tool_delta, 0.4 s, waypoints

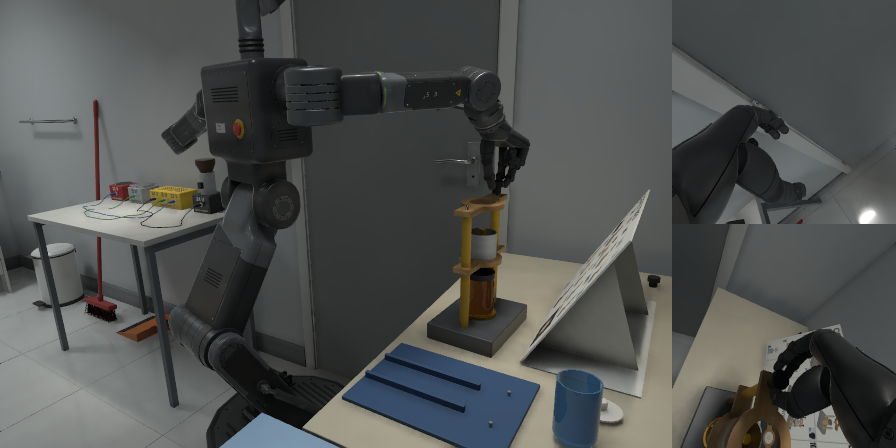R 330 194 978, 1 100 3, 80 -2 60, 20, tips 15 28 124, 24 63 125, 6 62 125, -10 43 56, -22 42 51. L -230 158 1835, 0 100 0, -70 0 -72, 70, tips 15 -4 124, 24 -89 126, 6 -90 126, -10 -40 66, -22 -39 59. Base. Camera 503, -1 27 96, 100 5 0

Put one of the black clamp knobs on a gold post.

R500499501500499539485t503514496i498490497m500495498r500500500l500500500 L500500500500500500501t500500500i500500500m500500500r500500499l500500500 B500500500
